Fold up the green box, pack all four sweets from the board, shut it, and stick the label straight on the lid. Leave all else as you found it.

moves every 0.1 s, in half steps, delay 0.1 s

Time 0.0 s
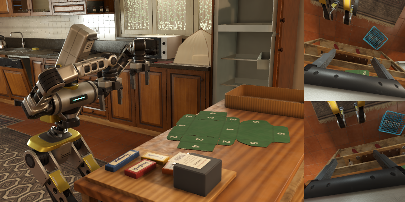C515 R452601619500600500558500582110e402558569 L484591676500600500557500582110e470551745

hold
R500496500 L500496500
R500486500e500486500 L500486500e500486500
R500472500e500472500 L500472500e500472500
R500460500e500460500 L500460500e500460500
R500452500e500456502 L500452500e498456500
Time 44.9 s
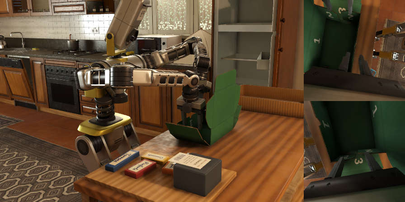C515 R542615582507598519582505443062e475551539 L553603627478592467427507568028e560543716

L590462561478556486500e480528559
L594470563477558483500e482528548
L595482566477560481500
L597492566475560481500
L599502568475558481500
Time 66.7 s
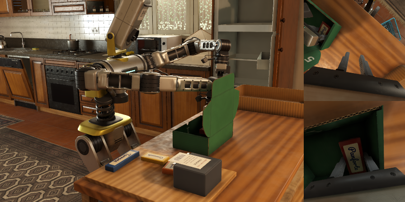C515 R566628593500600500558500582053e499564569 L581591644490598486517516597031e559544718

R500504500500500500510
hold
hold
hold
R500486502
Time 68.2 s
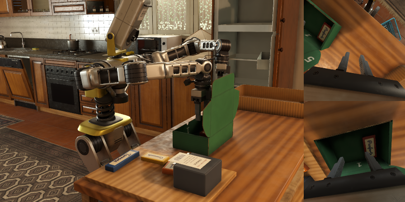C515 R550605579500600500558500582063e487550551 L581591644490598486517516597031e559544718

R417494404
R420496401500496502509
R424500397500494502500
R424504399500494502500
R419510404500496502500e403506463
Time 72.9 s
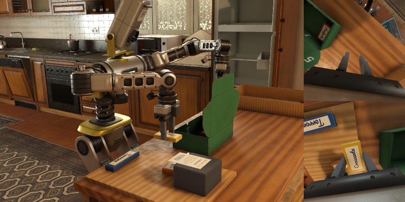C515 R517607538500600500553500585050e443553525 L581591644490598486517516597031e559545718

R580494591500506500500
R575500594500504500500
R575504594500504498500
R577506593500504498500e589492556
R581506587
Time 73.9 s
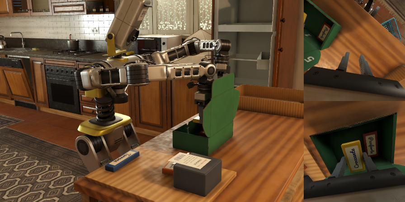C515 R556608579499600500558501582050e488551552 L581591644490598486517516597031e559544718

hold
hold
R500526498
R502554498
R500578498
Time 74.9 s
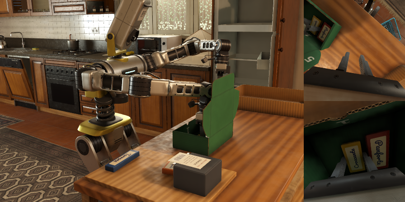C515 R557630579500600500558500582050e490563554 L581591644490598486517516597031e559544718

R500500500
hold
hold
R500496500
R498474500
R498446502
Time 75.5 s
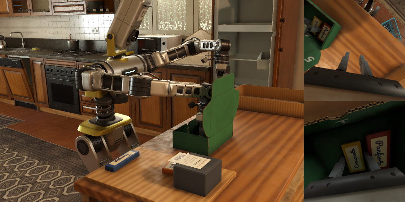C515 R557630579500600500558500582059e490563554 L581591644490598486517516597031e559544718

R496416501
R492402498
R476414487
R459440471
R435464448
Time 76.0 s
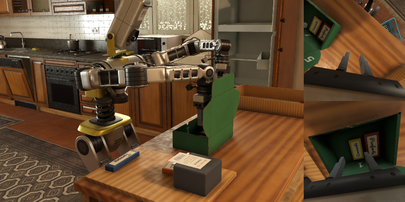C515 R553609577500600500558500582059e487553551 L581591644490598486517516597031e559544718

R418478431500504500500
R417488423500524500500e413486434
R426494420500548500500e419486447
R435498418502562500500
R439500415502568502500
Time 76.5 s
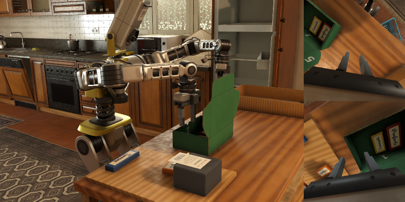C515 R533604558501600500575499566059e467548534 L581591644490598486517516597031e559544718

R446504410500568502500
R453508407500568500500
R462514405500568500500
R472522405500568502500
R482528405500566502500
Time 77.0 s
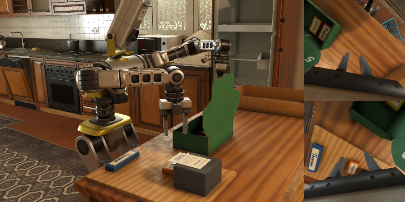C515 R520606534501600500600499508059e449550527 L581591644490598486517516597031e559544718

R488530406500564500500
R491526421500554500500
R494520440498540500500
R498510467498522500500
hold
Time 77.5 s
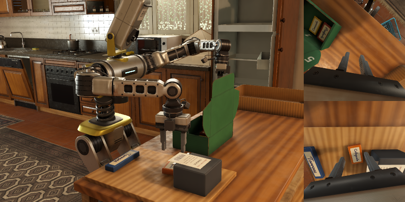C515 R518613513500600500592500460059e447554525 L581591644490598486517516597031e559544718

R500500500
hold
R500502500
R502518500e504498501
R502536500
R500548498
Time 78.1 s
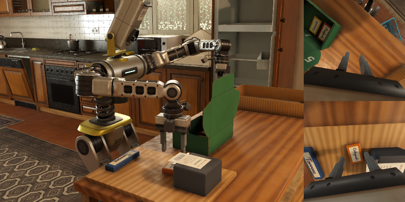C515 R518614513500600500591500459059e447554525 L581591644490598486517516597031e559544718

R500554500
R500548500
R500536500500500500497
R500520500
R500508500500500500497
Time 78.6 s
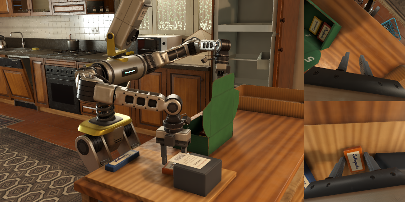C515 R518626513500600500591500459056e448559525 L581591644490598486517516597031e559544718

hold
R500498500500500500497
hold
R502498500500500500497
hold
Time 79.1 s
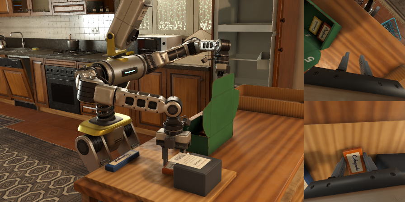C515 R518627513500600500591500459049e448559525 L581591644490598486517516597031e559544718

R500496500500500500497
R500474502
R500450508
R502434529
R502432549500496500500
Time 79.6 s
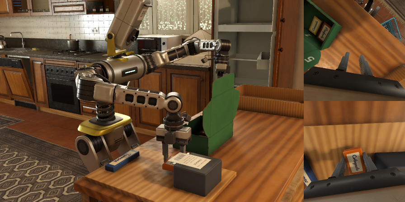C515 R518620514500600500591500459049e447556525 L581591644490598486517516597031e559544718

R502442564500476500500
R503456570500454500500
R508468575500442500500
R515474578500436500500
R524484576500434502500e533486511
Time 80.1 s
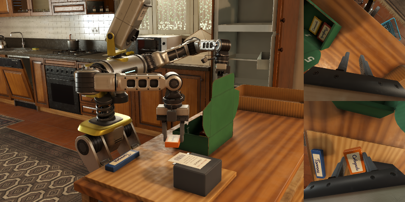C515 R519608530501600500599499487049e447552526 L581591644490598486517516597031e559544718

R531492571500434502500e542488514
R536496566500436500500e548492518
R541500563502436500500
R545500562502436500500
R547504562500436500500
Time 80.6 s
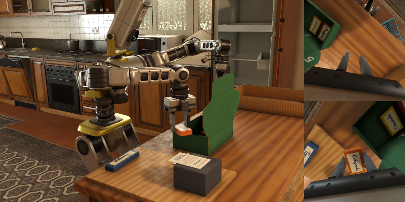C515 R529606550500600500586500551049e461550531 L581591644490598486517516597031e559544718

R552506559500440500500
R556506556500450500500
R556508548500470498500
R551508539500490498500
R532504523
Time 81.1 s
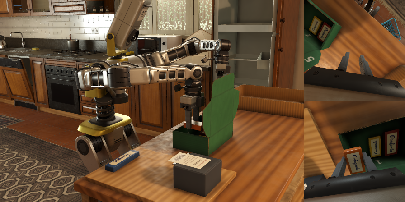C515 R543608565500600500557500582049e477552540 L581591644490598486517516597031e559544718

hold
hold
hold
R500526500 L500500500
R502556498
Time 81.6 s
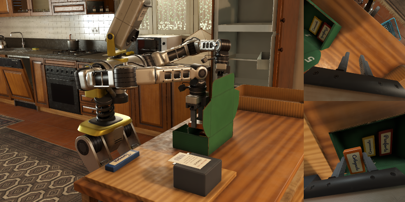C515 R545608567500600500557500582049e478552541 L581591644490598486517516597031e559544718

R500578498
R500584498
R500574500
R500556500e504518503
R500528500e505508503
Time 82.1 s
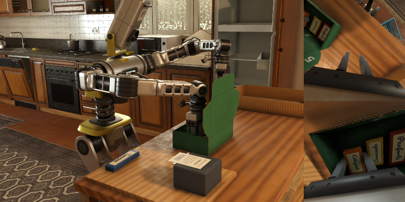C515 R546627567500600500557500582049e479561541 L581591644490598486517516597031e559544718

R500508502500500500510
R500500500
hold
hold
R500496500
R498474502
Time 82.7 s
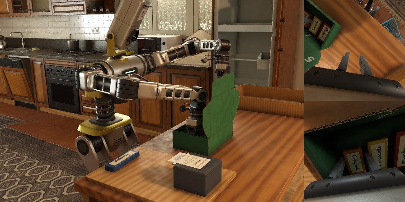C515 R546631567500600500557500582059e479562542 L581591644490598486517516597031e559544718

R498446502
R498416502
R492402498
R476410489
R456434475500502500500
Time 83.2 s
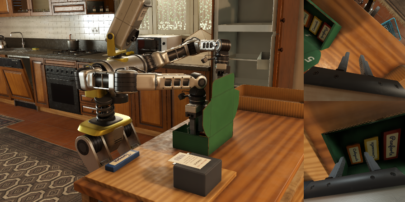C515 R545615567500600500557500582059e478554541 L581591644490598486517516597031e559544718

R440460453500514500500
R432480433500530502500
R428492419500548502500e420490460
R427496414500560500504
R420502421500566500500
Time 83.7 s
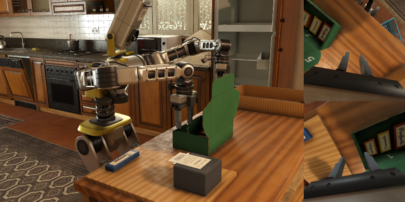C515 R529604553500600500573500568059e461549531 L581591644490598486517516597031e559544718

R410508431500568500500
R403514444500568500500
R397518455500568500500
R393520465502568502500
R388520468502568502500
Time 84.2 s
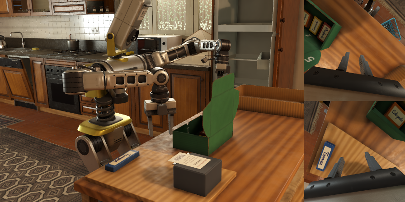C515 R505607536501600500599499512063e433552524 L581591644490598486517516597031e559544718

R388522468500566502500
R392522470500564500500
R413518477500554500500
R436512483500538502500
R467506491500520502500
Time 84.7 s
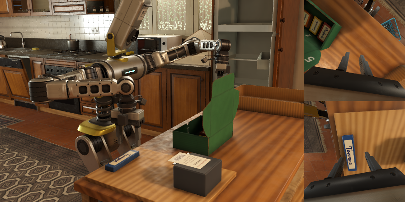C515 R475612527501600500588499452063e402560529 L581591644490598486517516597031e559544718

R489502496
hold
hold
R500518500
R500536500
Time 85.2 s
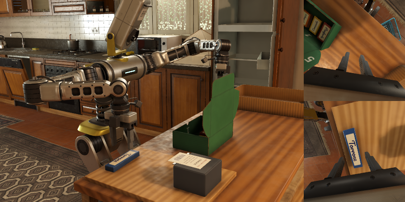C515 R472613526500600500585500447063e400560529 L581591644490598486517516597031e559544718

R500550500
R500552500
R500548500
R500536500500500500497
R500520500
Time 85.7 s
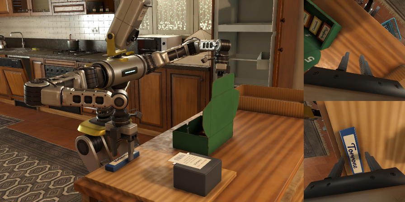C515 R472626526500600500585500447061e401562529 L581591644490598486517516597031e559544718

R500506500500500500497
hold
R500500500500500500497
hold
R500500500500500500497
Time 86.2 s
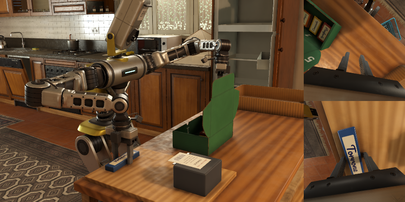C515 R472627526500600500585500447054e401562529 L581591644490598486517516597031e559544718

hold
R500500500500500500497
hold
R500500500500500500497
hold
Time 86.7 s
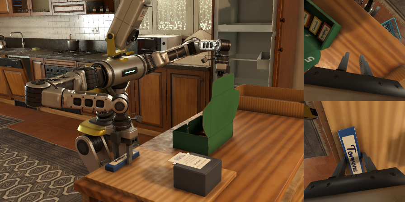C515 R472627526500600500585500447048e401562529 L581591644490598486517516597031e559544718

R500500500500500500497
hold
R500500500500500500497
hold
R500500500500500500497
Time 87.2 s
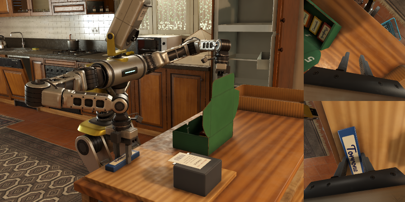C515 R472627526500600500585500447040e401562529 L581591644490598486517516597031e559544718

hold
R500494500
R500474500
R504450501
R520434504e515480495
R541432510e537472487
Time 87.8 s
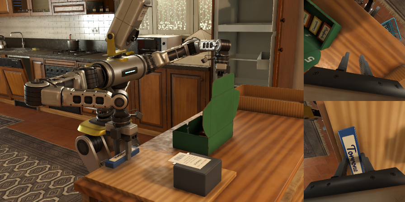C515 R472622526500600500585500447039e401561529 L581591644490598486517516597031e559544718

R572450516500502500500
R598468521
R613476526500502500500
R619478530
R618480533500502500500e620474501
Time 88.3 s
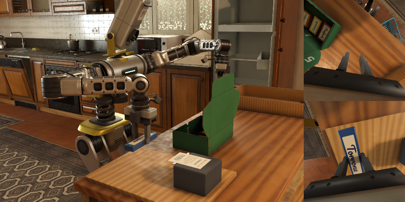C515 R493610531499600500584500446039e421554524 L581591644490598486517516597031e559544718

R614482541e618472513
R610486554500502498500
R601492569
R589498585500502498500
R581500594
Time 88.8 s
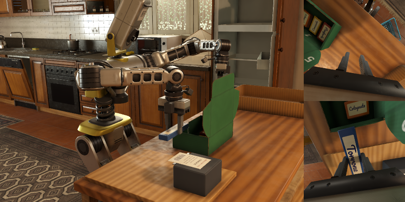C515 R523606544499600500583501445039e453549528 L581591644490598486517516597031e559544718

R577502597498502500500
R575504596498504500500
R575508594
R576508588
R566506570e563502563
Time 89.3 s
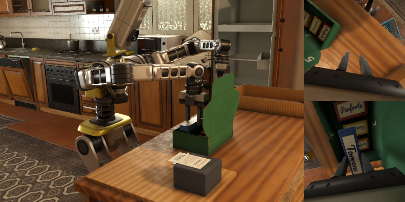C515 R544607570499600500582500443039e478549542 L581591644490598486517516597031e559544718

R551506551e545502552
R528502526e523500529
hold
R500498498
hold
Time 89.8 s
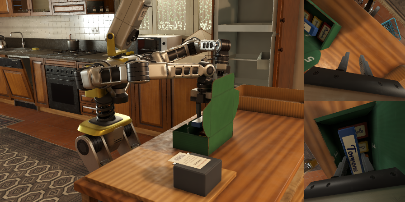C515 R555608582499600500582500443039e489549553 L581591644490598486517516597031e559544718

R500502500
R500520500
R498542498
R500558498
R500566500502500498500
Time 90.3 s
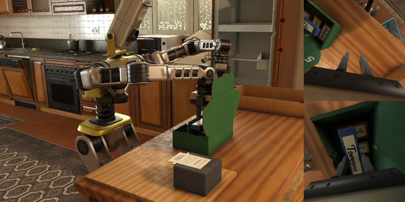C515 R555613581500600500582500443039e489552553 L581591644490598486517516597031e559544718

R500558500
R498542500
R500520500
R500506500500500500510
hold
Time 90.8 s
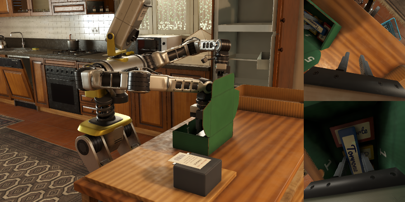C515 R555626581500600501582500443039e489558552 L581591644490598486517516597031e559544718

R500496500 L500498498500498500505
R498472502 L504492493500492502500
R498444502 L509484487499486504500
R493422496 L514472478496478507500
R482416488 L518464471496470509500
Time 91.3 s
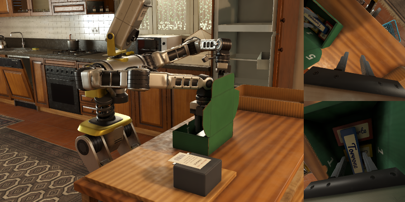C515 R554618581500600501582500443049e488553552 L582589642489598484509517598036e560543715

R462428466 L521460467498466512500
R444448442 L521456463497464514500
R428458423 L522458462497462514500
R421458413 L522462460497462514500
R426452408507500495500 L520470459499462514500
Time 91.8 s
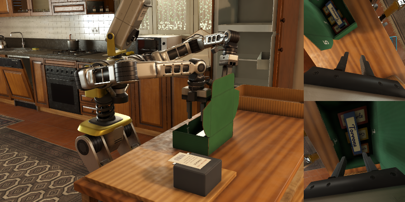C515 R543603570501600501582500443049e476546541 L588579633484596478478518596036e562539707

R439444404514500491500e398490447 L519478457499464516500
R456434404523500486500e408496459 L518486452499464516500
R477424408528500483497e430500474 L516492450499464516500
R513420415531500480500 L514500448499464516500
R547422428529500479497 L513506445499464516500
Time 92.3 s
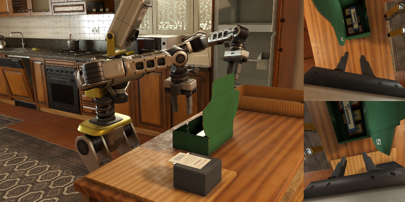C515 R529586545511598516582500443046e452545529 L593573621479593471445513582036e563537694

R567440450526500481500 L513512445500464518500
R571464471522500484497 L510514447500466518500
R559500491514500491500 L509514455501472515500
R544526507505500495497 L507510467500480510500
R523524509 L503506482
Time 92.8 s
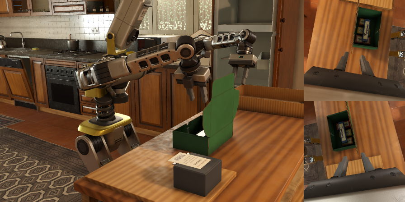C515 R545574533526589538582501443037e465546534 L596576606474590464420501560036e564540680

L501500494500496502500
hold
R500500500
R502504500 L498504498
R508522510 L491522492498502498500
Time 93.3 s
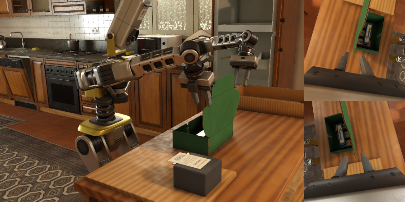C515 R546577534526589537582500443037e465547534 L596576605474589463418500557036e564540679

R512542521498502500500 L485544485
R516554523 L484556478e503512505
R514550521500500500463 L486552479500500500464e502512498
R509532514 L491530486
hold
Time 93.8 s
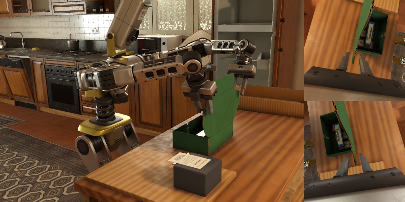C515 R549587539527589537582499442017e465551533 L593587601475589462418501558016e565543680

hold
R502502500500502500500 L500502498500498500500
R499502504500514500500 L496502499500486500500
R496502507500528498500 L493502503498470500500
R494502511500540498500 L489502504498460498500
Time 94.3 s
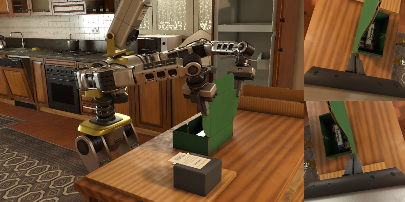C515 R549588539529589535578500437002e462551531 L592588601477589461414501552002e565542684

R494502511500546500500 L487502504498456500500
R495502513502548500500e462484488 L485502501500452500500
R495502515502550500500 L485502501500450500500
R495502517500552498500 L482504500498448500500
R494502519500554498500 L482504500498448500500
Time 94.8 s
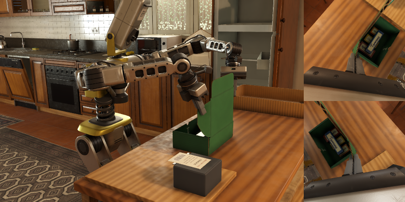C515 R547588542540589522549499413002e453549528 L589588602494589455401501516002e563538693

R496502520500552498500 L482504498498450500500e482460511
R498502518500548498500 L484504497498452500500
R498502518500548498500 L485504495498452500500
R500504518500550498500 L483504495498450500500e486468487
R500504520499554496500 L481504492496446497500e489474482
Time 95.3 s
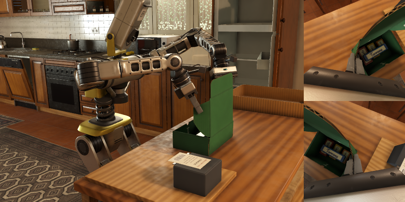C515 R545588547548588498499498400002e450543528 L583588602518588455406502466002e558527696

R502504523499556494500 L481506492495444497500e492484476
R500506522498554491500 L481506492493448495500e491484472
R500508520496548489500 L481508494491452494500e493488472
R496510520495540485500 L480510496487460491500e498496477
R492512519493532482500 L482514500484468487500e500498480
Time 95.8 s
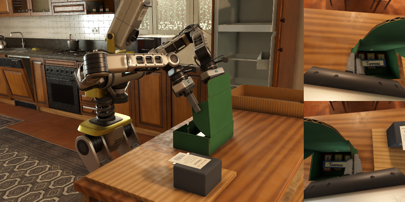C515 R545589553549583473453498412002e456537532 L578589601542583463433502426002e556523690

R486520520487524473500 L478522508480476478500e499498484
R477528522480518466500 L473530513476482469500e505508483
R475532522475508462500 L472534517474492466500e522538484
R478530518476502467500 L478532516476498467500e528550483
R486518511485500481500 L486520509485500481500
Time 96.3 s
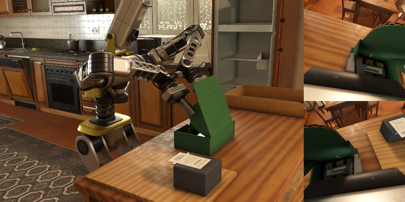C515 R540594558563562454440502420002e458539533 L572594603565562456445499416002e558526687

hold
hold
hold
R502500500500500500524 L500502500500500500500
hold
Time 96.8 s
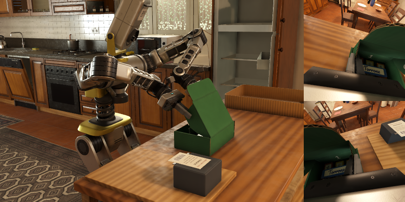C515 R538596559568553450440502420002e460542532 L570596604571553453445498417002e560530685

hold
hold
R496498501502500502500
R481486513506500509500
R469474522511500516500
